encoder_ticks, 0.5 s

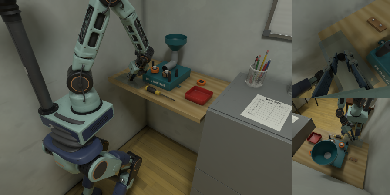R joints 43 21 17 133 58 43 42, 421 9 852, 30 59 -75, 89 -46 -1, 23. Torso joints 260. Base. Camera -446 -622 1425, 70 43 -57, 50 -86 -2
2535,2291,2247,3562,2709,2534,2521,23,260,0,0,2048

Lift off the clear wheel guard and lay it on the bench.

2537,2332,2249,3566,2736,2500,2472,1,260,0,0,2048
